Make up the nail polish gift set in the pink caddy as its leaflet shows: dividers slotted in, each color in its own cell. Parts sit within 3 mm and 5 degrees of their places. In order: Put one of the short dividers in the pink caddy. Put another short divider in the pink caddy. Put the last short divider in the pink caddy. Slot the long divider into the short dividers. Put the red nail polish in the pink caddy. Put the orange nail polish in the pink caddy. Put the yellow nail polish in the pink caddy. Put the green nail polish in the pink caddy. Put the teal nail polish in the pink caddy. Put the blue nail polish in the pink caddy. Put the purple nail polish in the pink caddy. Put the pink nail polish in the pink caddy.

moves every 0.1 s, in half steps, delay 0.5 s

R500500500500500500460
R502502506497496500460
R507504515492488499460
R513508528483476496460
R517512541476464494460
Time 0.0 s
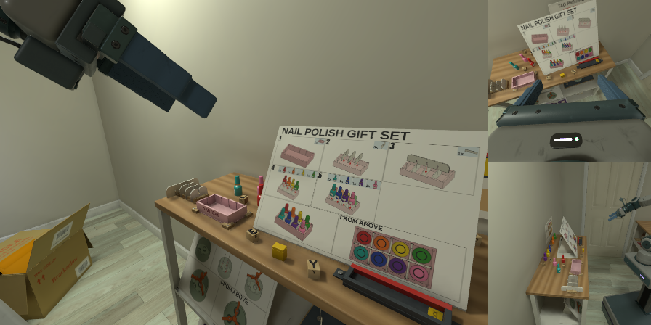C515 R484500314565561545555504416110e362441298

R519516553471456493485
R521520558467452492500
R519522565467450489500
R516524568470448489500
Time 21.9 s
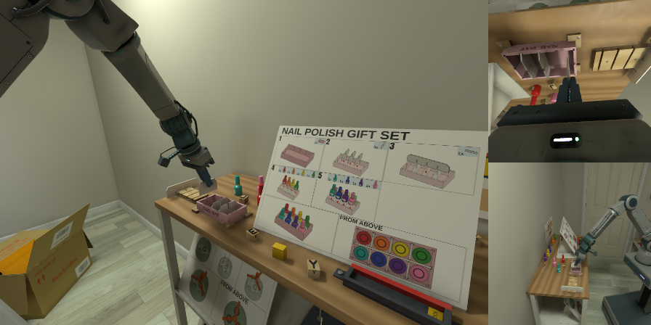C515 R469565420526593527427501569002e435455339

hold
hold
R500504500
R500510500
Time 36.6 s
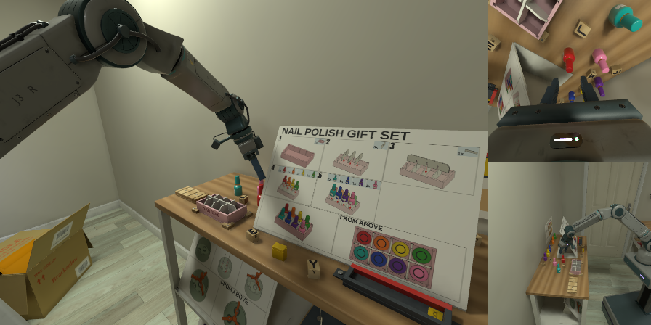C515 R511559419537593501496501600041e447470348

R502526499
R500538500
R500540500
R500532500502500499500
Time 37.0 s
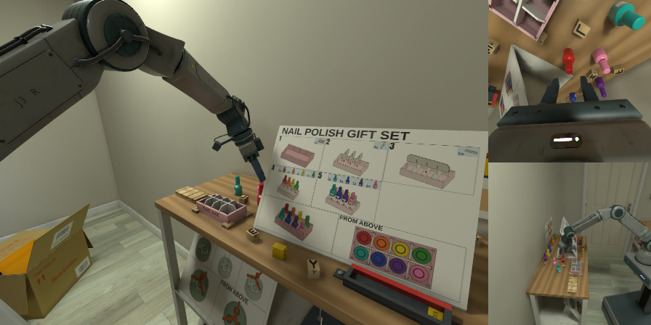C515 R511560419537593501497501600041e448472349

R500524500
R500514500
R500508500
hold
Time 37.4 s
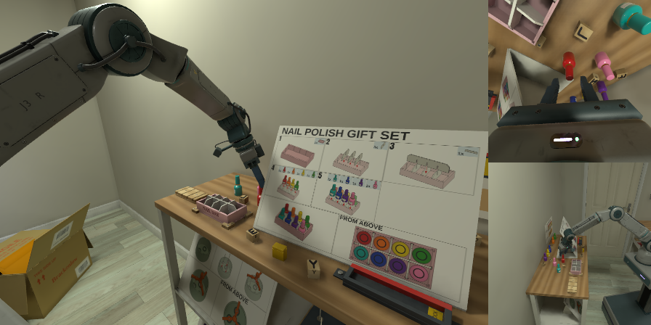C515 R511566419537593500497501600041e448473350

hold
R502498499500500500460
R502500499500500500460
R500500500500500500476
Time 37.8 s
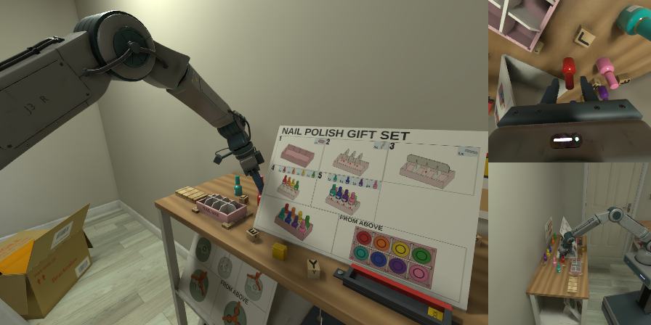C515 R511571419538593501497500600041e449475352

hold
hold
hold
R500480500500496500500
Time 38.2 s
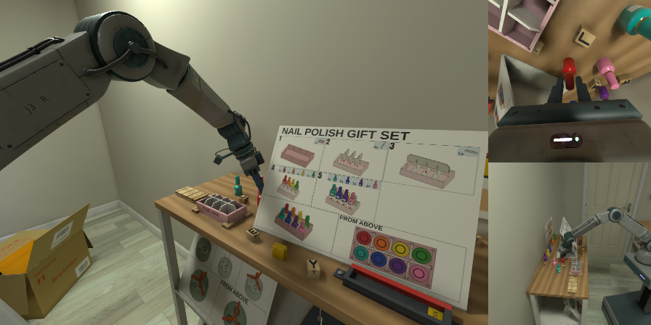C515 R512571419538593501497500600015e449476352

R496458501500492500500
R483438501500478500500e495464467
R466432503500464500500e491452455
R444440506500452500500e484446453
R426458508500446500500
R418478509500446500500
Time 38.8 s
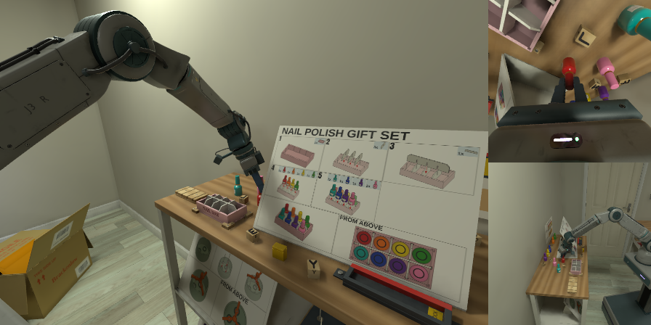C515 R512568419538593502495500600015e448473351

R416490509500444500500
R413496509498444501500
R410500509500446503500
R419504506501456502500
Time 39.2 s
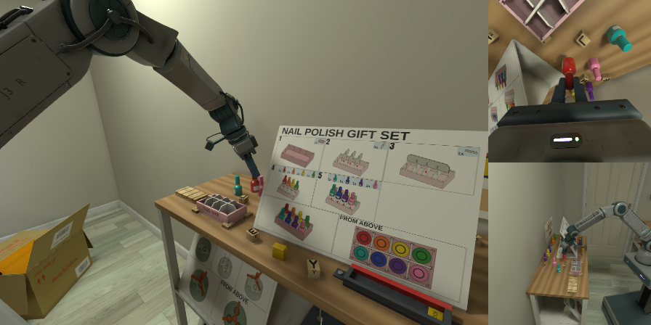C515 R504557420536593511472500596015e446465343

R430508504500466500500
R453512503500478500500
R474516501500488500500
R490512501
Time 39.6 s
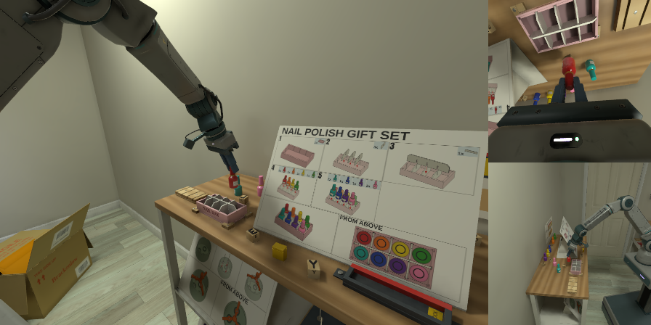C515 R486554422529593524435501576015e442457336

hold
hold
hold
hold
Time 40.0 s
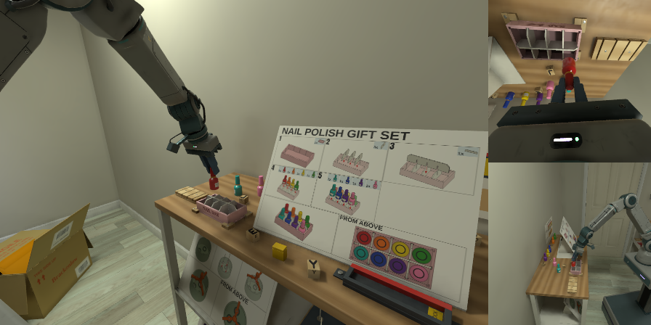C515 R472555423522593531417500556015e440454333

R504504499
R507510499
R506514500e514510504
R503516500e511508504
R503518500
R500522500
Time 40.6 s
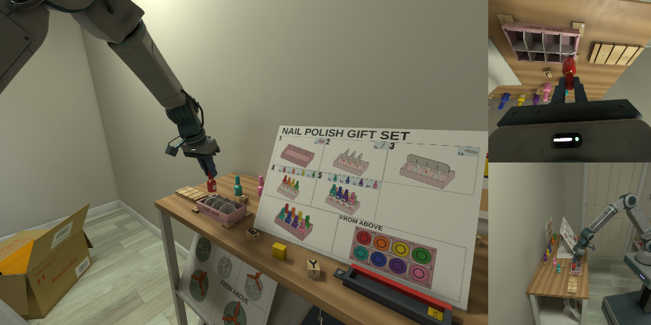C515 R470557423521593532416500555015e440455333

R497528500
R500530500
R500530500
R500528500
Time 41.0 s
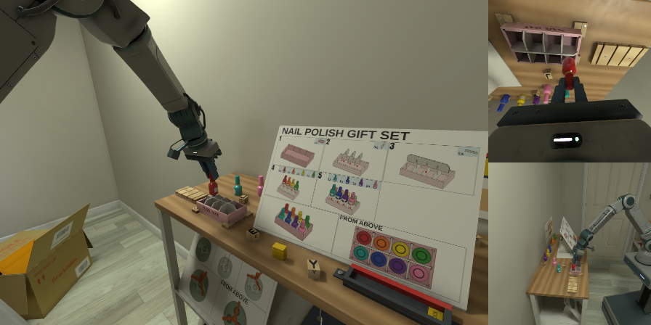C515 R471560423521593531416500555015e442456334

R500520500
R500512500
hold
hold
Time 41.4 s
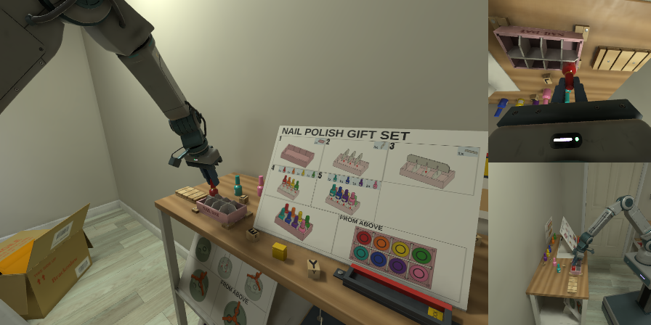C515 R471565423521593531416500555015e443458336

R500500500500500500510
R500500500500500500509
hold
hold
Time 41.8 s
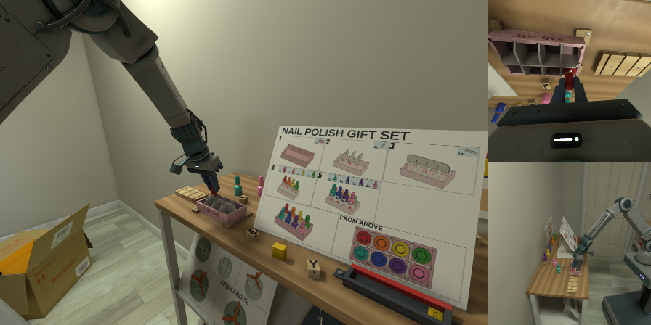C515 R471570423521593532416500555015e443460339

hold
hold
R500496500
R500484500e504486499
